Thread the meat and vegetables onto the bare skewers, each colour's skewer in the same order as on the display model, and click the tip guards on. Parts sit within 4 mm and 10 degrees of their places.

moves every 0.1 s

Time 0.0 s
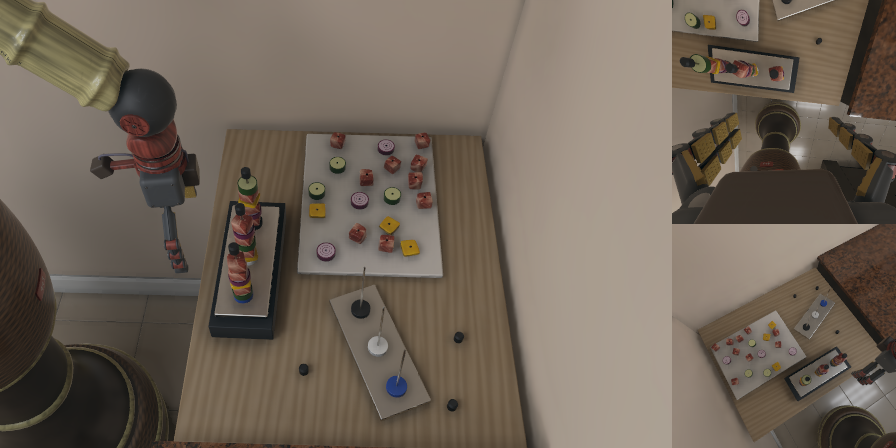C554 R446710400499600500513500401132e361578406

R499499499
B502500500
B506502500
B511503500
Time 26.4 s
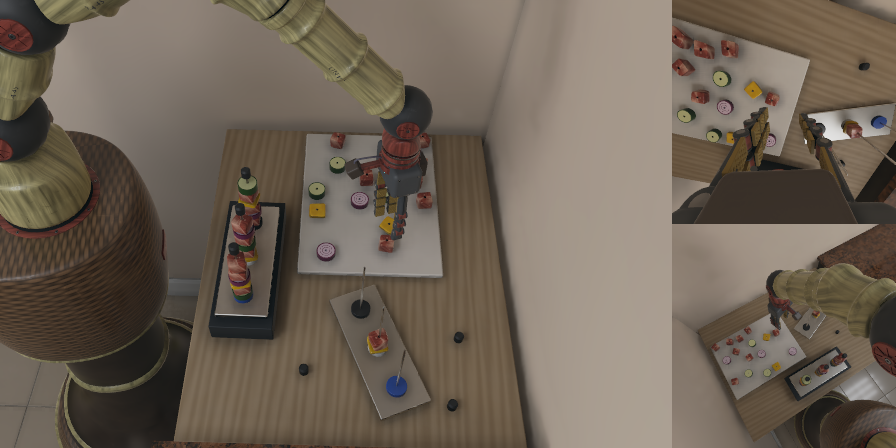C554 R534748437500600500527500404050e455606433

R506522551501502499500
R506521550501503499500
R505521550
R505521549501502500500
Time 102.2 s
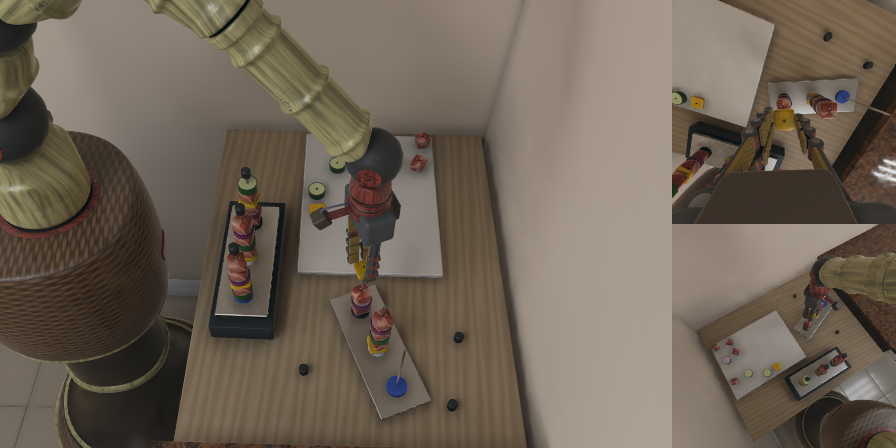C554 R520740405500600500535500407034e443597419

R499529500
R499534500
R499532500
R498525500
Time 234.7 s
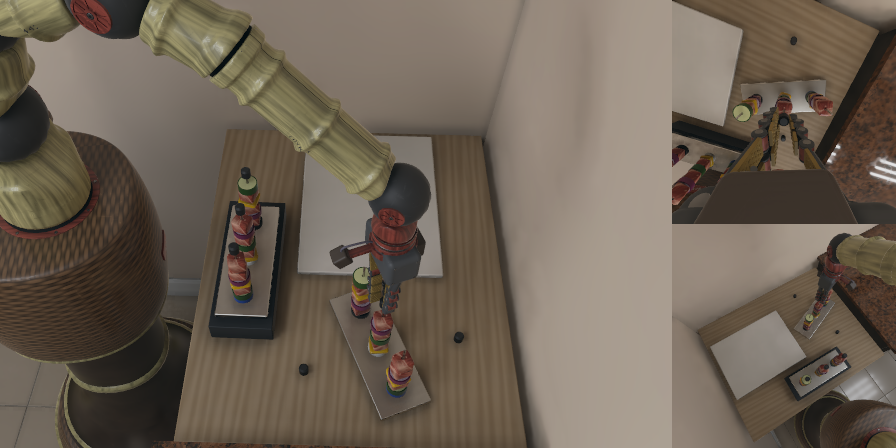C554 R527734385500600500535500406016e443606411

R499506501
R499508501
R499507501
R499507501
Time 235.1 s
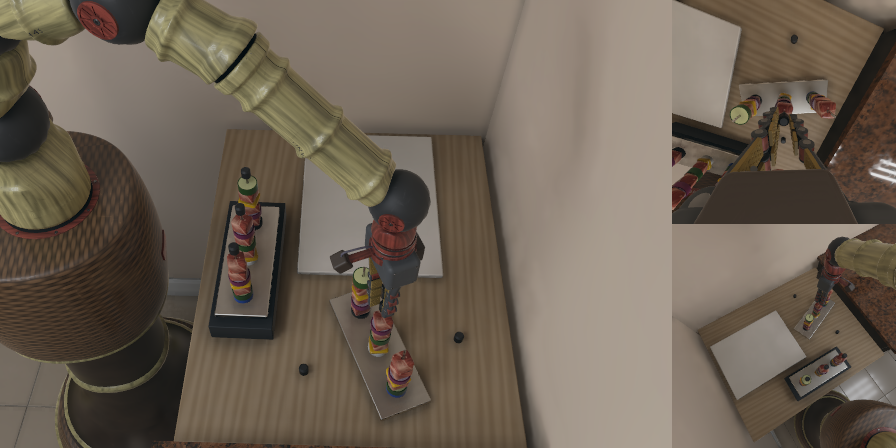C554 R527738385500600500535500406016e445608410

R499507501
R499511501
R499514501
hold
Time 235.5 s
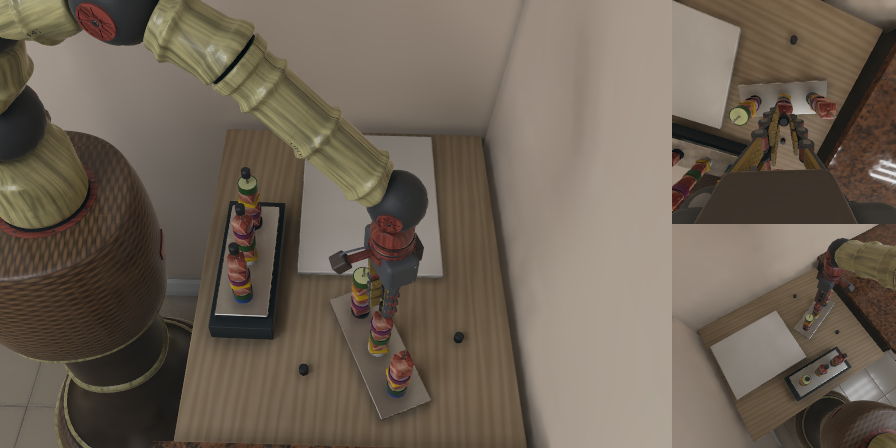C554 R528738385501600500535500406016e446608410

R498514501500500501500
hold
hold
R498507500
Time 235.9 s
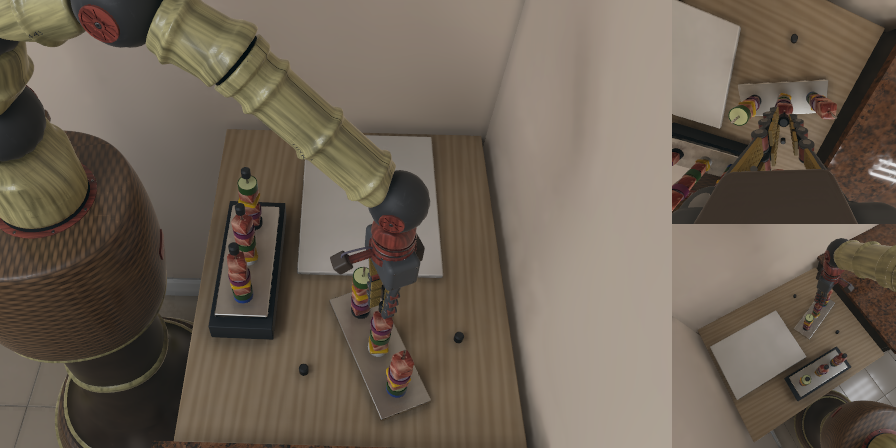C554 R527739385500600500535500406016e446609410

R498503500
R498499500
R498496500
R498495501
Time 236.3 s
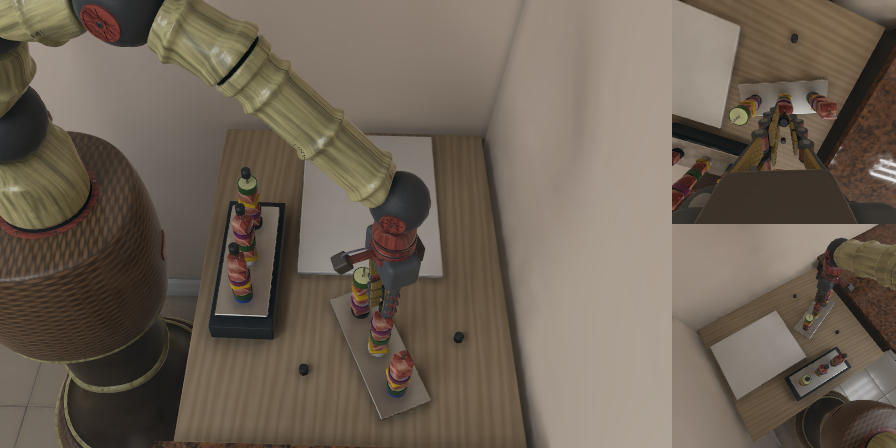C554 R527739385500600500535500406015e445608410

hold
hold
R497497501
hold
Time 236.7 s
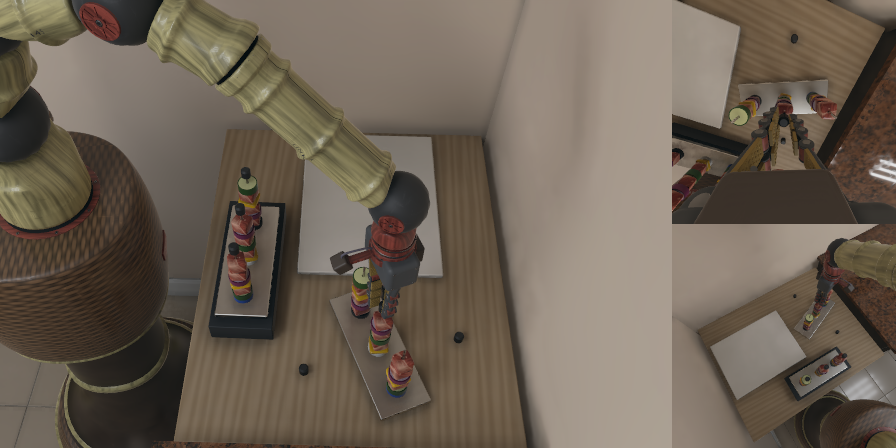C554 R527739385500600500535500406015e445608411

hold
hold
R498497501500500501513
hold
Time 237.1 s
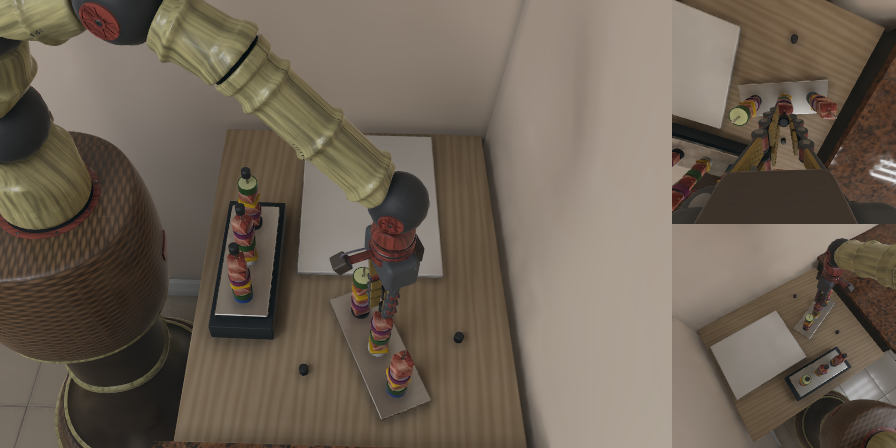C554 R527739385500600500535500406015e445608411

hold
hold
hold
R498499501
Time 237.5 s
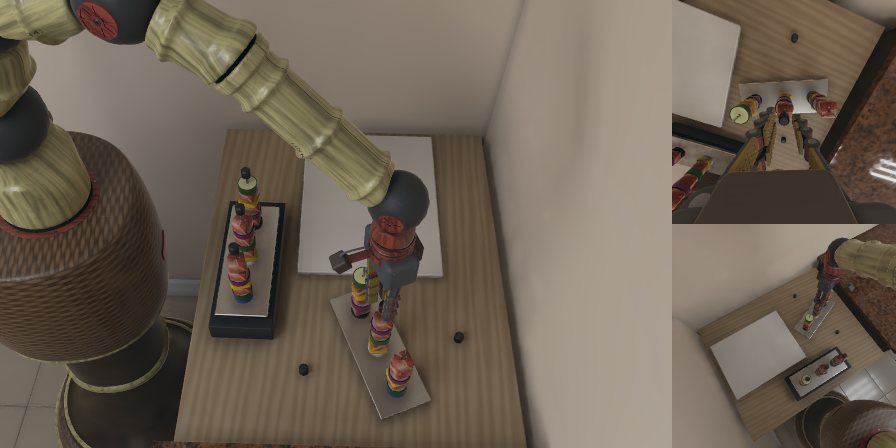C554 R527738385500600500535500406029e445607411

hold
hold
hold
hold
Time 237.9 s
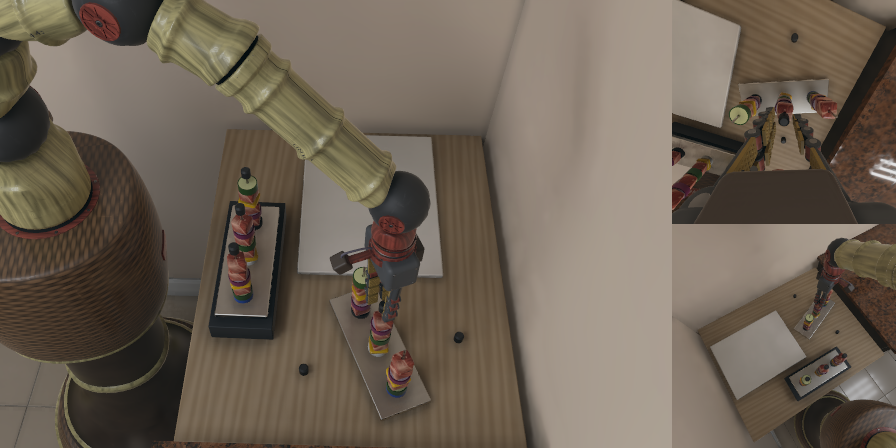C554 R527738385500600500535500406029e445608410

R498485500
R495474499
R484473496
R471485493
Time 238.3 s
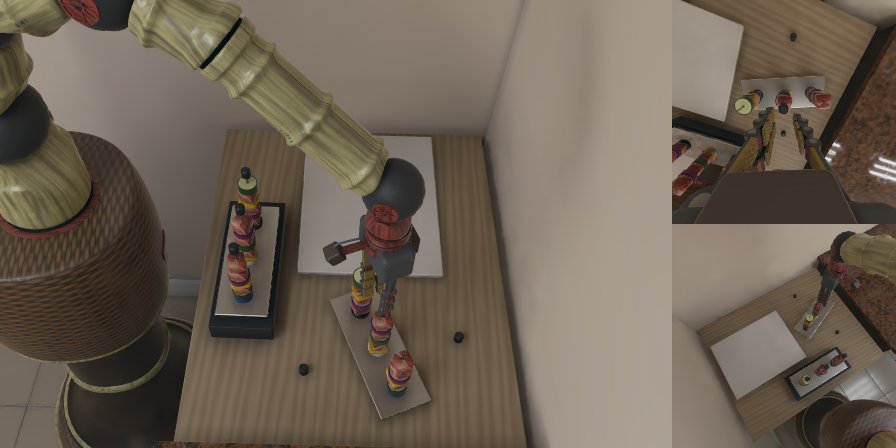C554 R523731384500600500535500406029e440603411

R466507491
R467527491500500500500
R469540492
R471541491
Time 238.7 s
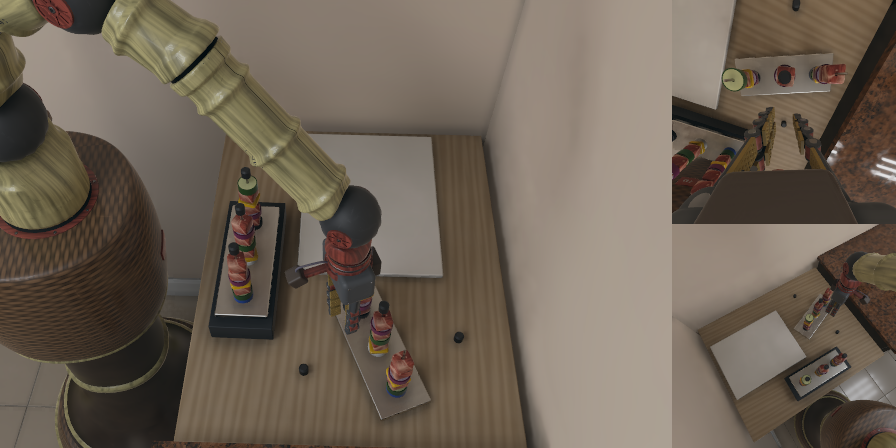C554 R510742380500600501535501406029e436603409

R470541492
R470540492
R472537493
R475533494
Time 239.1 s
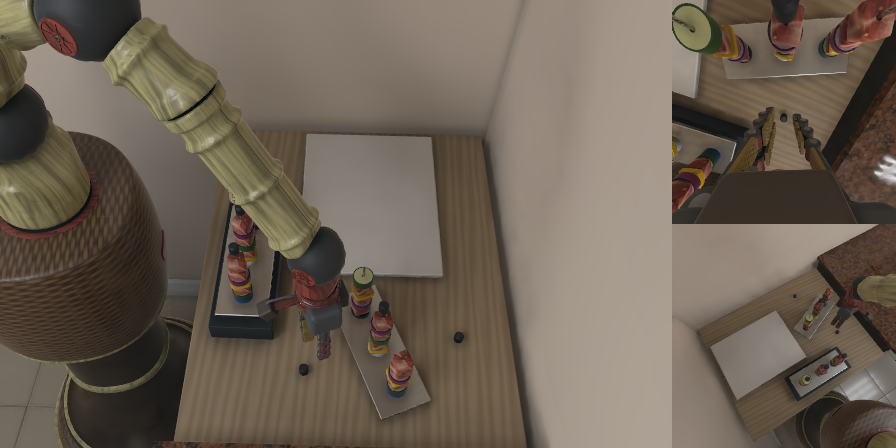C554 R498759376500600501535501406029e437608404

R480528495
R484522497
R488517498499500500500
R492511499
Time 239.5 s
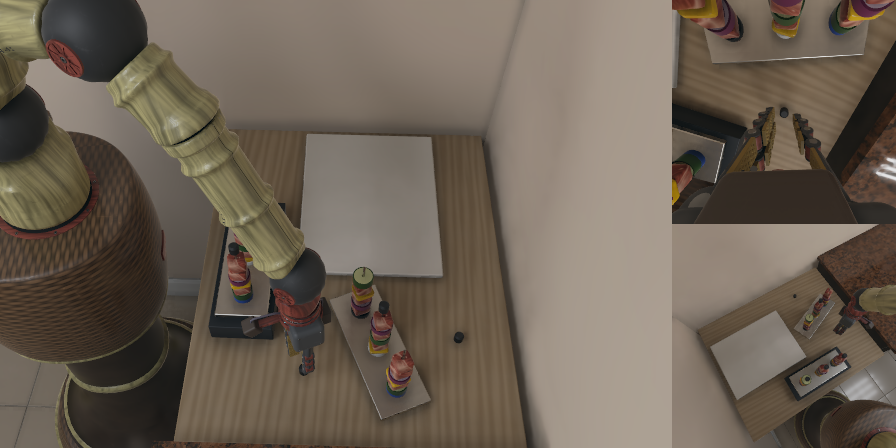C554 R493769374500600500535500406029e438613401

R496505500
R498500500
hold
hold
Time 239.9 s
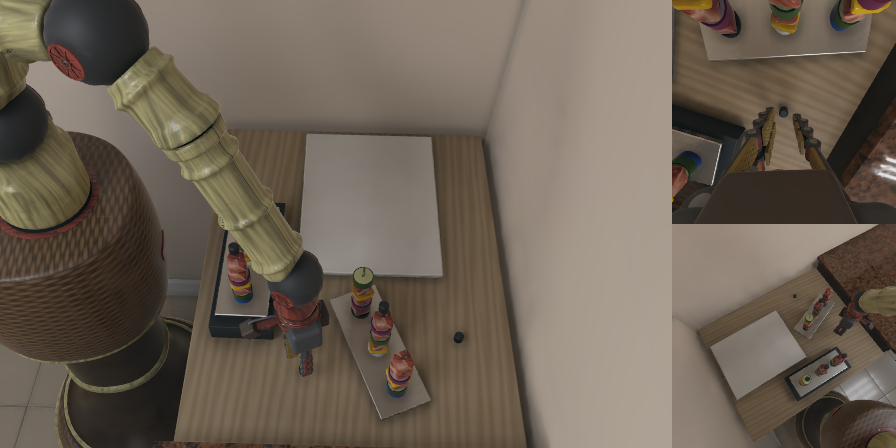C554 R492770374500600500535500406029e439614401

R499508501
R500518502
R499521502
R500515501500500499480
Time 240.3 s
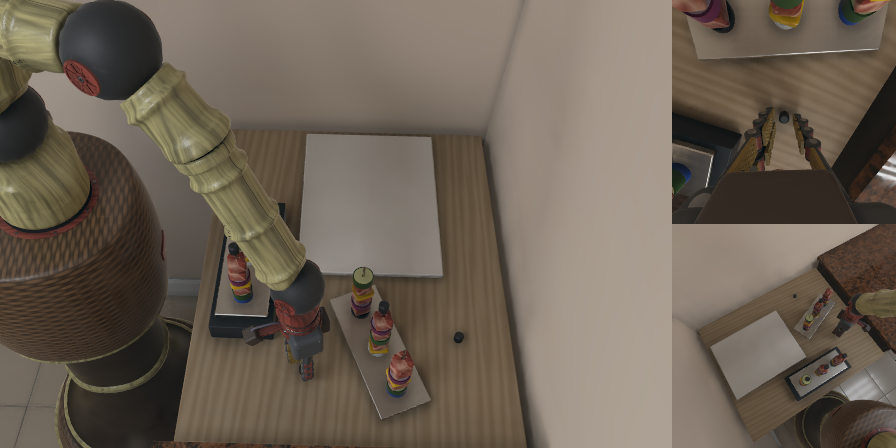C554 R492777374500600500535500407029e442618400

R499508500
hold
R499499501
hold
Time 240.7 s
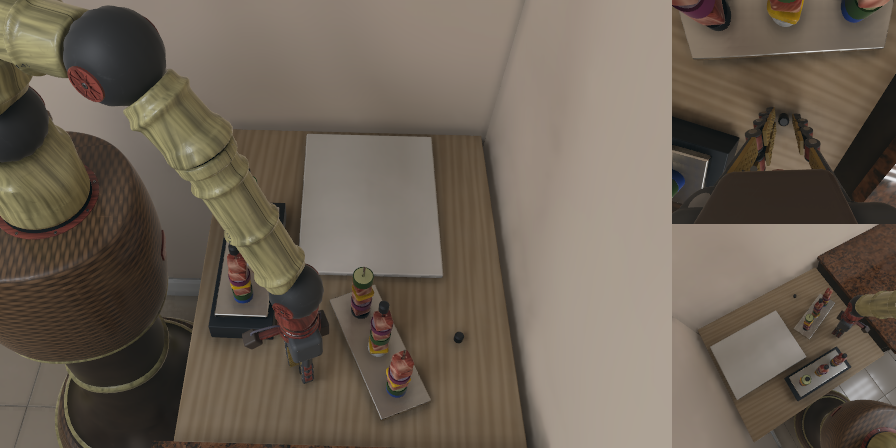C554 R492779374501600500535500406025e442620399

R499499501
hold
hold
hold
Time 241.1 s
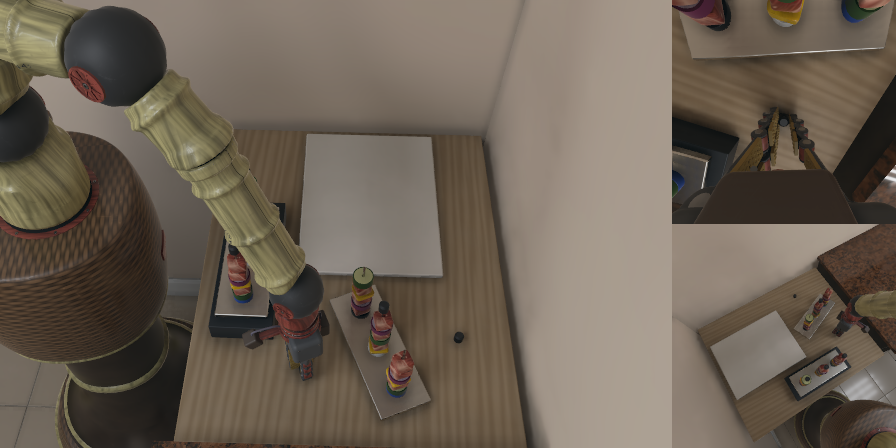C554 R492779374500600500535500406016e443620399

R500486502
R502471505
R506456508
R507449511500500501500
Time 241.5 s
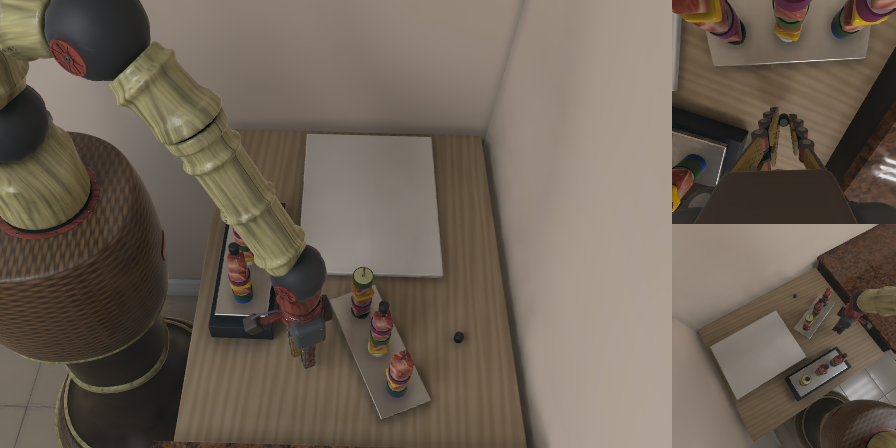C554 R494766376501600500535499407016e439613402

R510445513
R511445514
R513446515
R514447518
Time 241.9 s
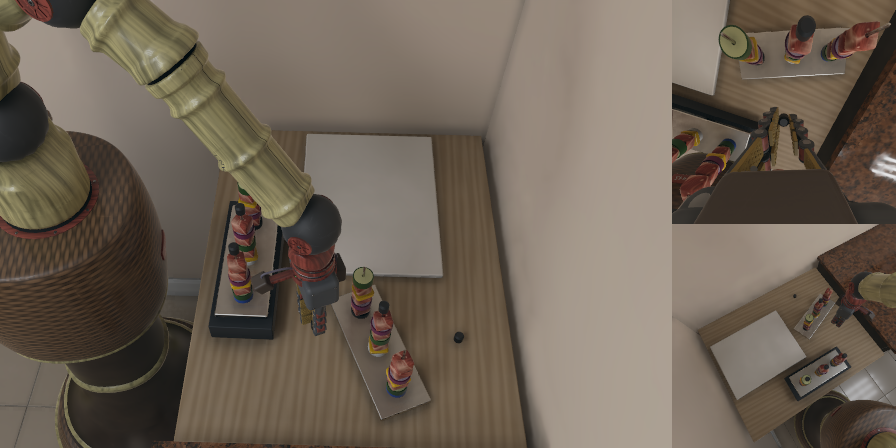C554 R499744382500600499535499407015e431601409

R520453524
R525462530
R529478534
R531492535
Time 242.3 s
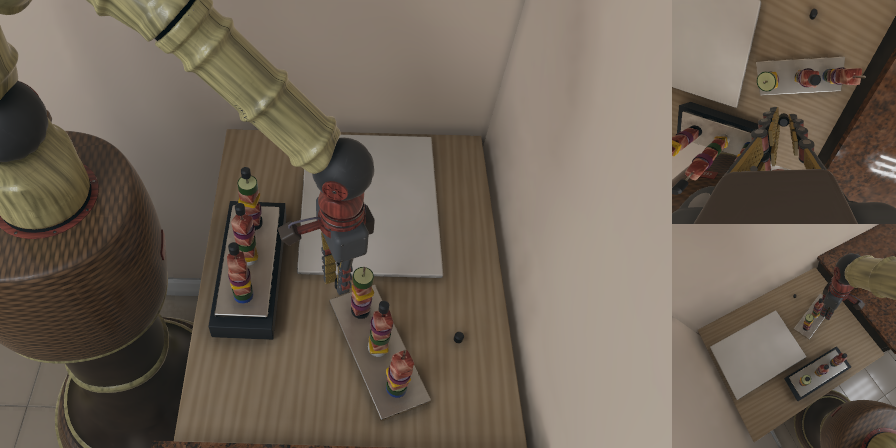C554 R510732394499600499535499406015e430596416

R527500531
R522502526
R514503518
R508503512
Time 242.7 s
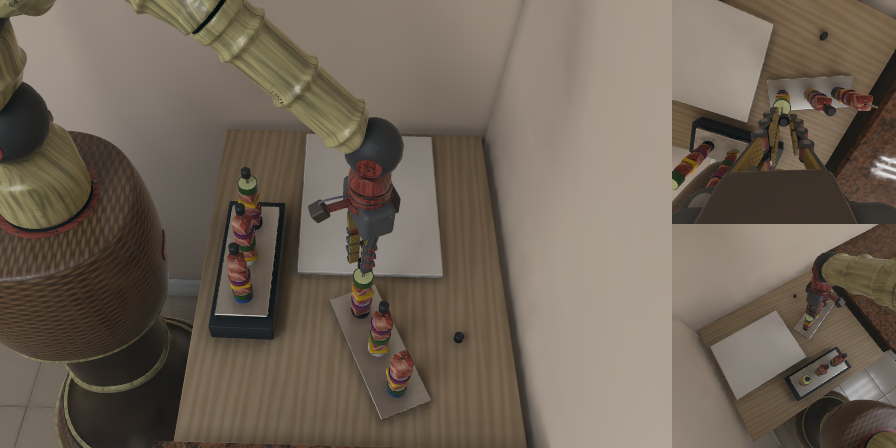C554 R519733404499600499535500406015e437599420

R503501506
R501499502
hold
hold
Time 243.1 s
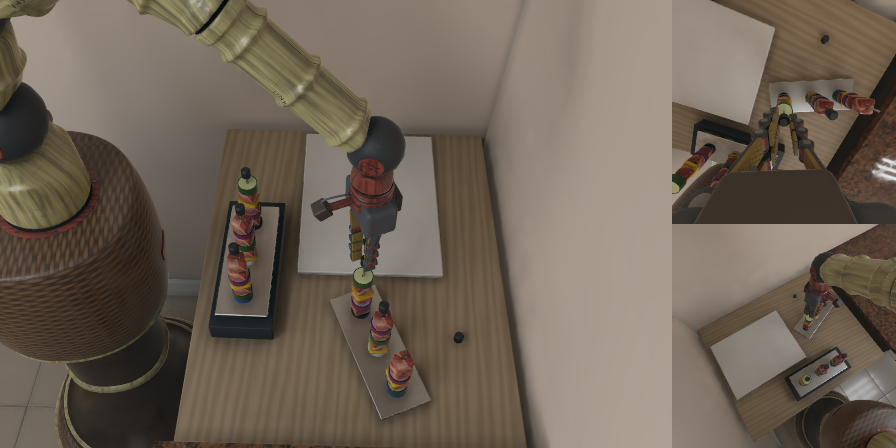C554 R520734405500600500535500406015e438600420

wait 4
R499499500
hold
hold
hold
R498499500
R498500499
R498503500
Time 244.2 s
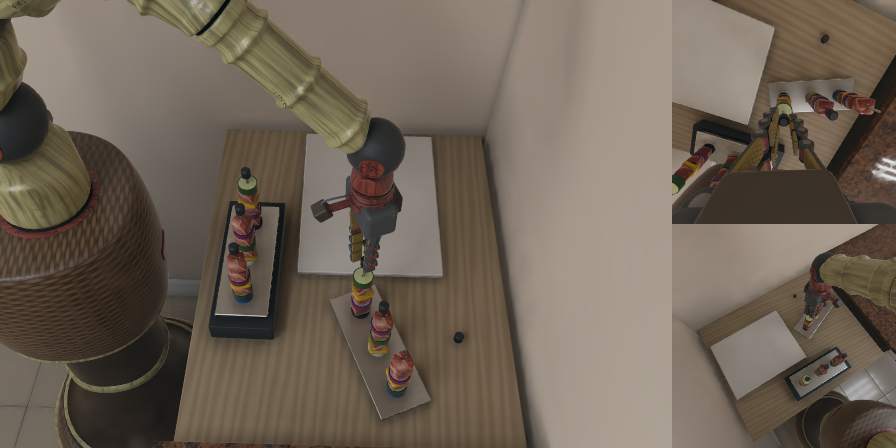C554 R520734405500600500535500406015e438600420

R498506500
R499508500
R499508500
R499508500
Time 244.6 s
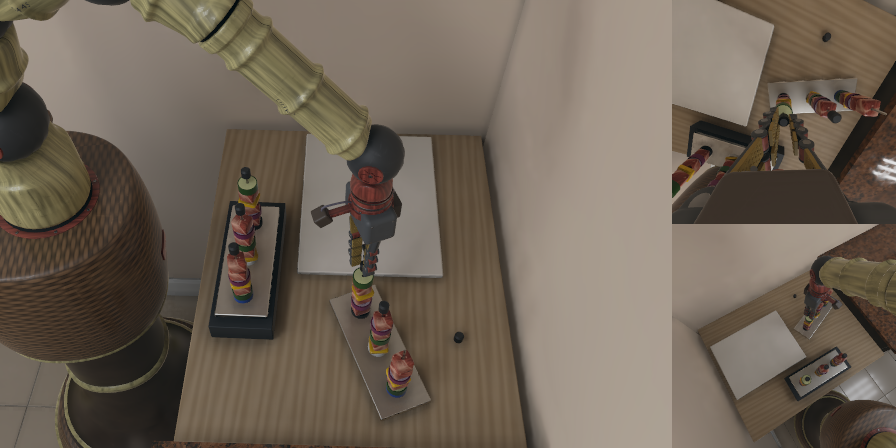C554 R520738405500600500535500406015e440602420

R499507500
R499510500
R499513500
R499514500
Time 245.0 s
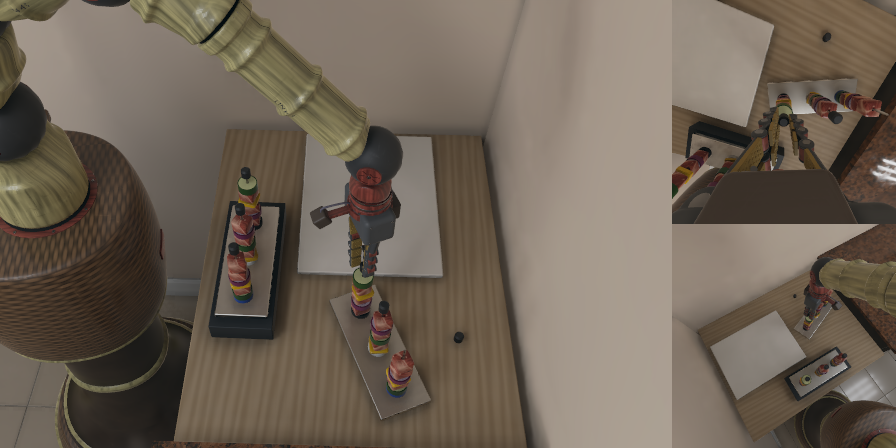C554 R520738405500600500535500406015e441602420

hold
hold
R499508500
R499503500
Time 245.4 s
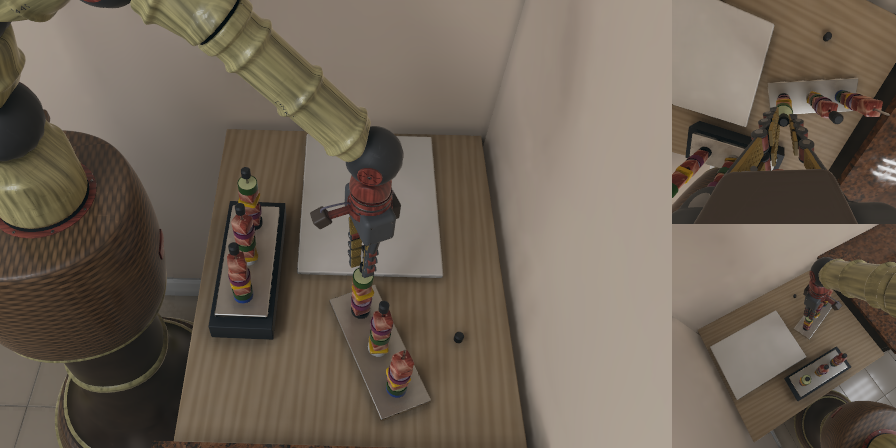C554 R520738405500600500535500406015e441603420

R499500500
R499496500
hold
hold
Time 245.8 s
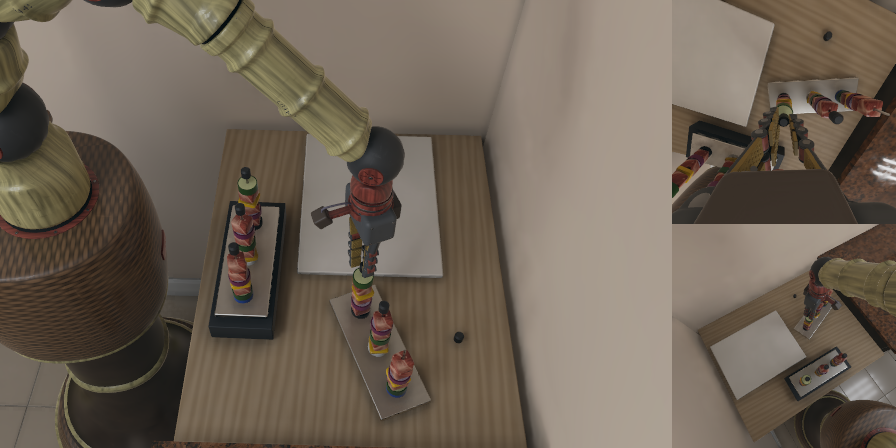C554 R520738405499600500535500406015e440602420

R499495500
R499494500
hold
hold
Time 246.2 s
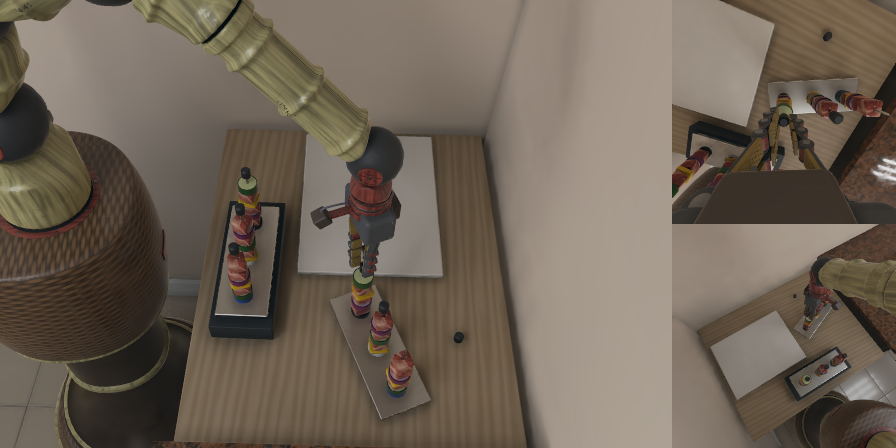C554 R520738405500600500535500406015e439602420

R498498500
hold
hold
hold
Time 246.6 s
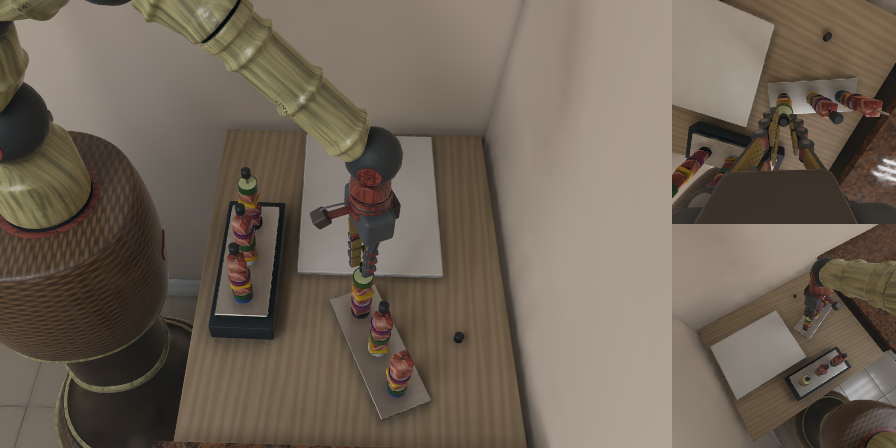C554 R520738405500600500535500406015e439602420

R499498500
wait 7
R499498500500500500514
hold
hold
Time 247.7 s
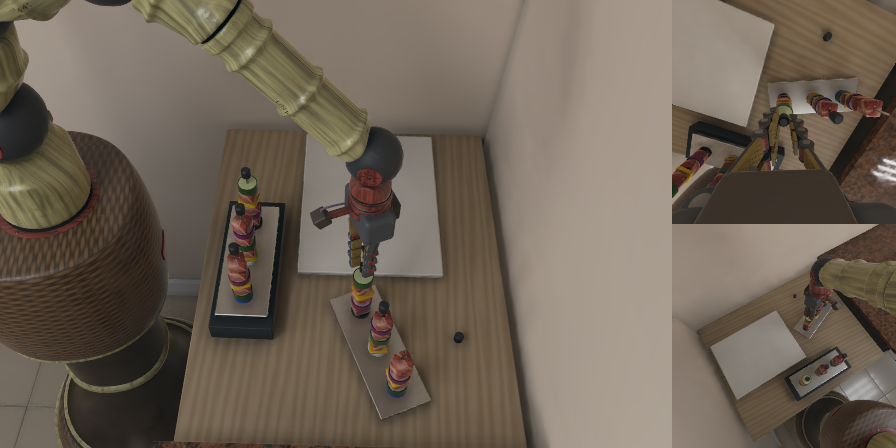C554 R520738405500600500535500406015e440602420

hold
hold
hold
hold
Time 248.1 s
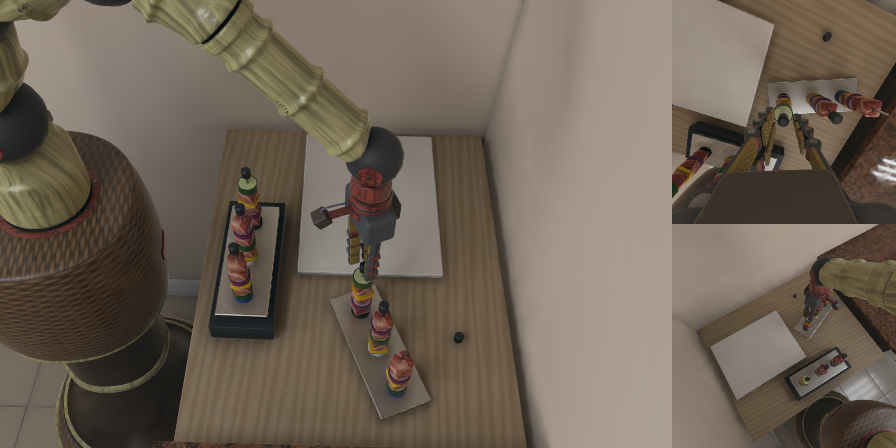C554 R520738405500600500535500406030e440602420

hold
R500483500
R504470499
R518470494
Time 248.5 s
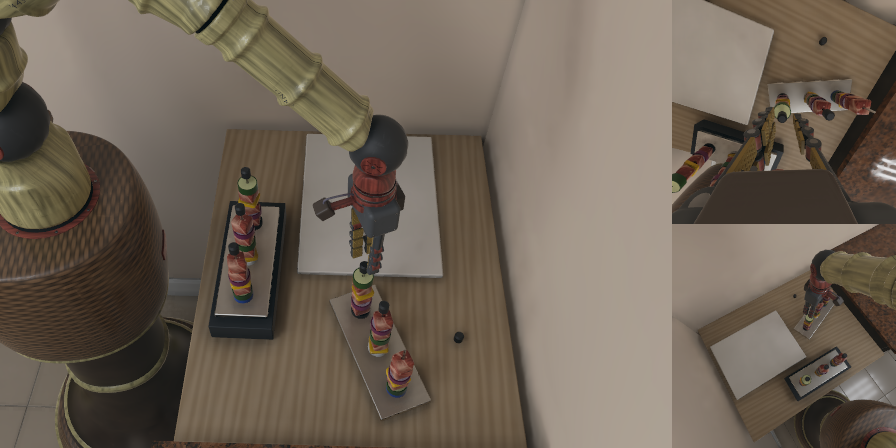C554 R521732404500600500535500406030e438599420

R531485490
R540509488
R542529487
R539540487
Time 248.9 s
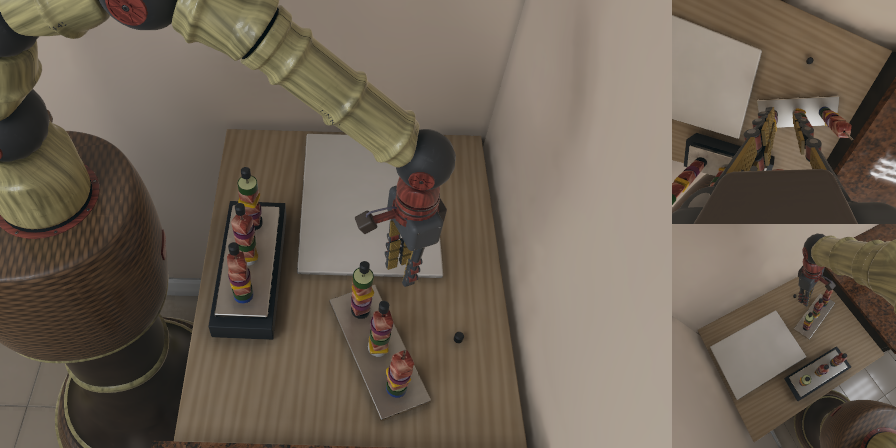C554 R538737399499600500535500406030e450608417

R536540488
R535539489
R534540489
R534539489
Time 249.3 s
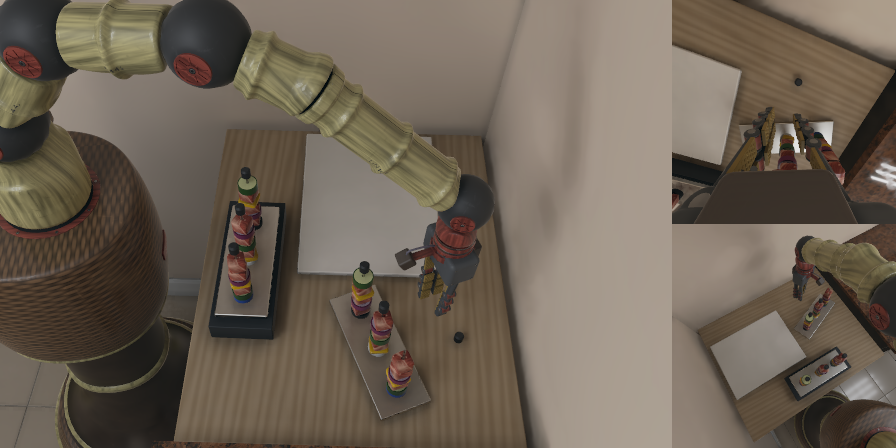C554 R554754394498600500535501406030e465626413

R532538490
R527532492
R520526494
R514517496
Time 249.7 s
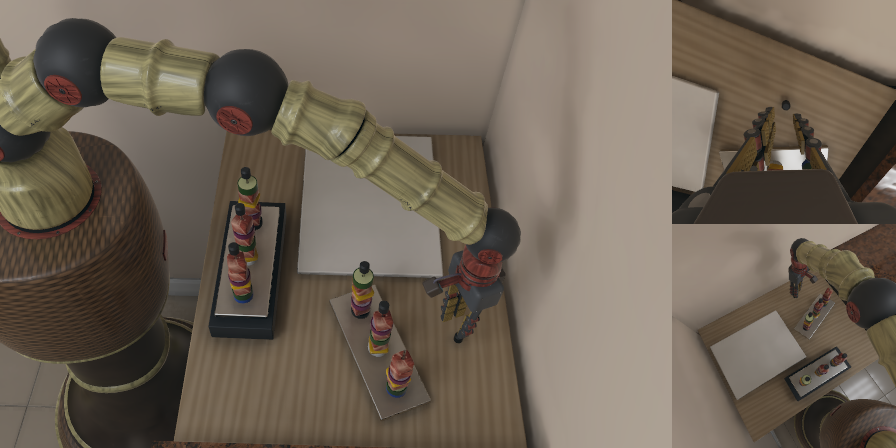C554 R565767391499600500535501406030e475643410

R508511498
R503505500
hold
R499498501500500499500
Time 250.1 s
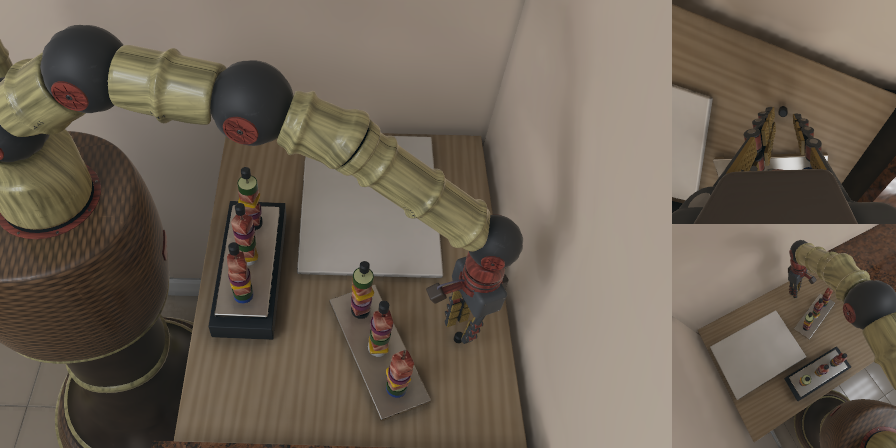C554 R566770390500600500535500406030e476647410

hold
R499500501
R499509501
R499518502
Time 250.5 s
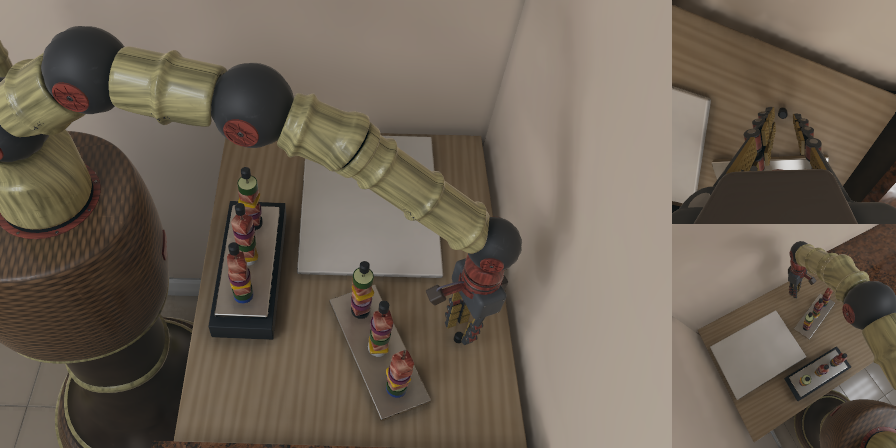C554 R567773390500600500535500406030e477648410

R499520502
R499515501500500500479
R498508501
R498502501500500499500
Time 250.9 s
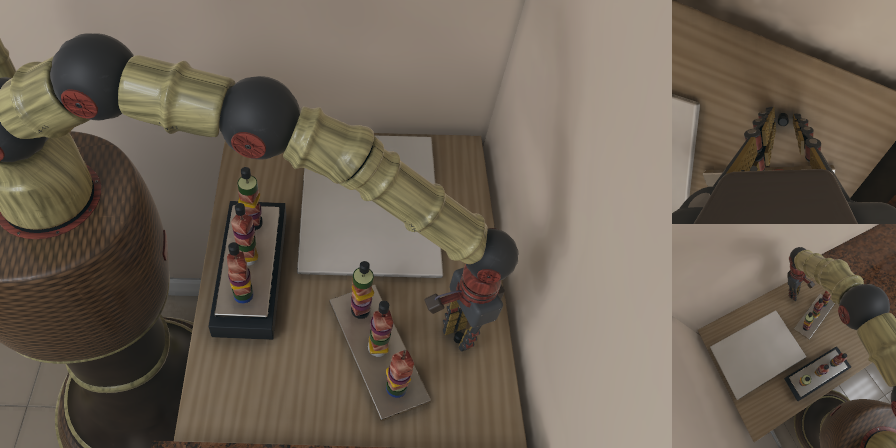C554 R567779391500600500535500406026e478654410

hold
R498498501
hold
hold
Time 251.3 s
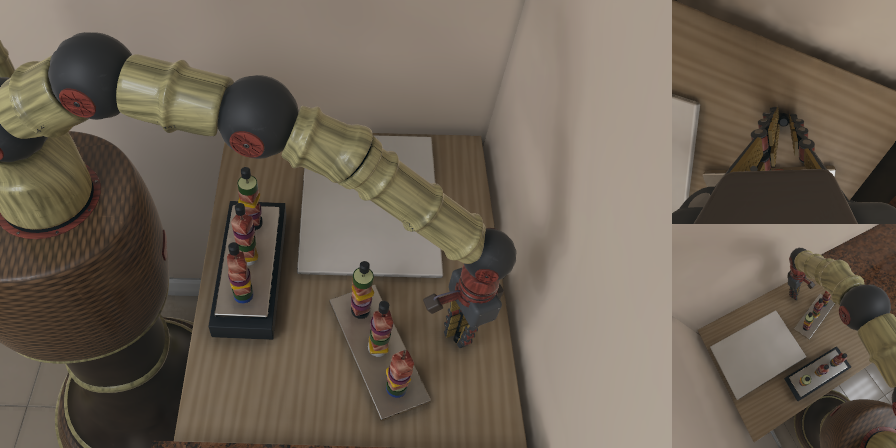C554 R567779391500600500535500406016e478654410

hold
hold
hold
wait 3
R498485501
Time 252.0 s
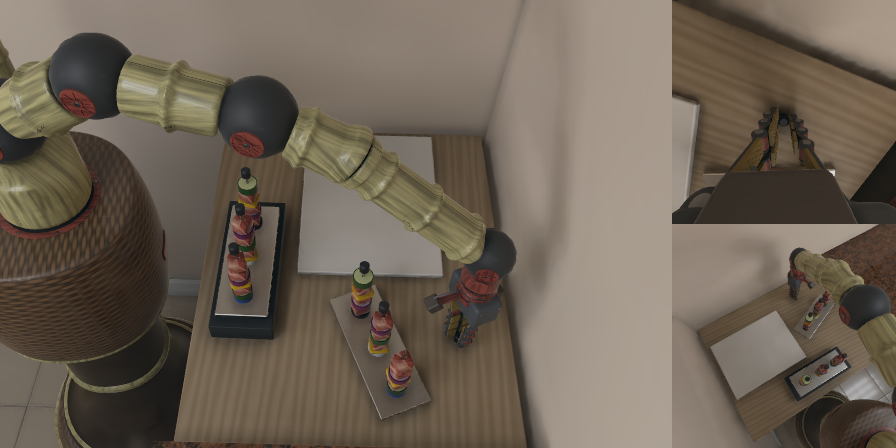C554 R567779391500600500535500406016e478654410

R497471500
R495454498
R491448495
R488444492
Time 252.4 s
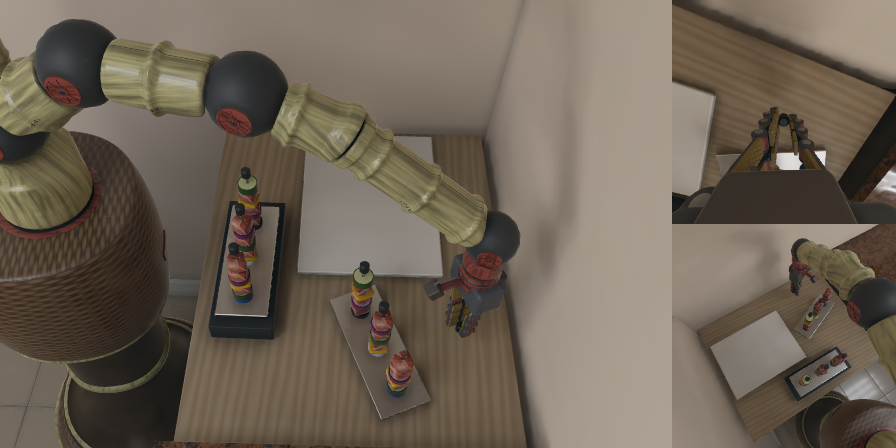C554 R565764389501600500535500406016e474641410

R484445489
R480448485
R476451482
R471456478
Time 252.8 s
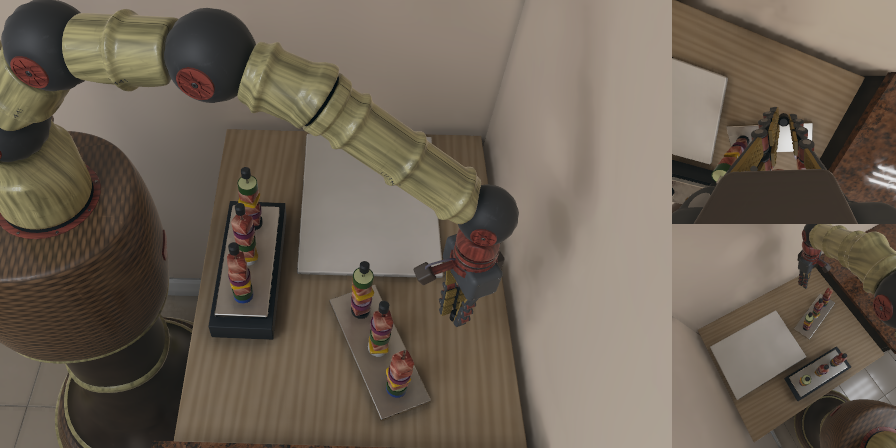C554 R557743384501600500535500406016e465625408

R468462475
R465474472
R464486471
R467497475
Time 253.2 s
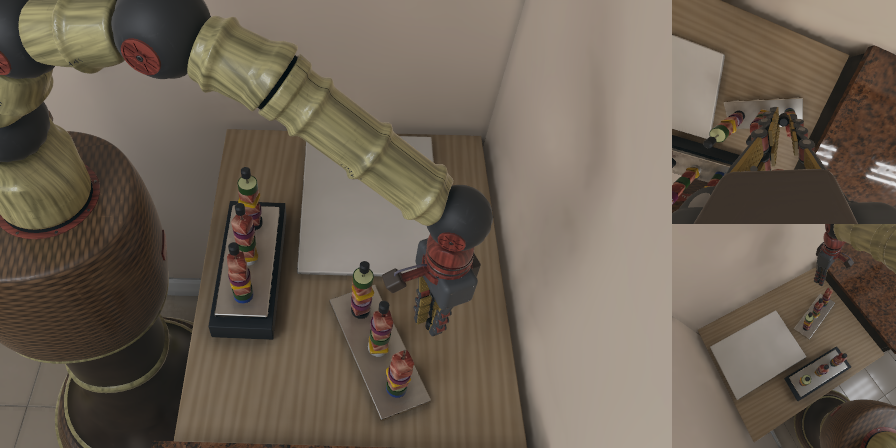C554 R544732372501600501535500406016e454614404

R473502480
R481503486
R487503492
R493501496
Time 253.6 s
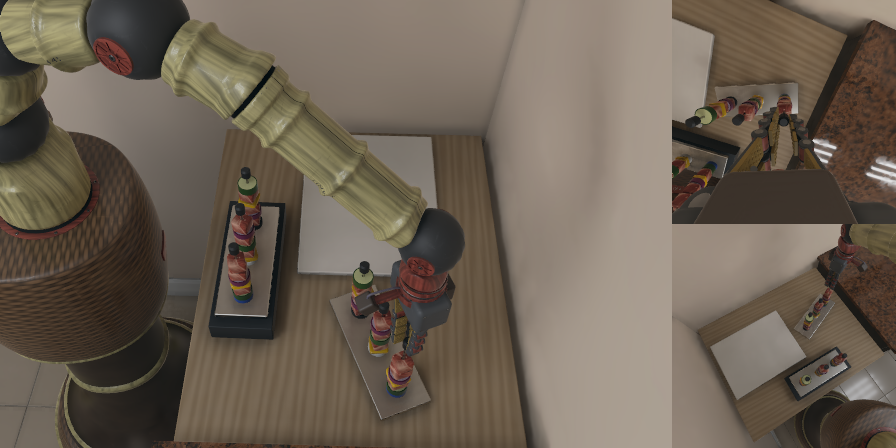C554 R536733365500600501535500406016e450611401

hold
hold
hold
R499499502
R499500502
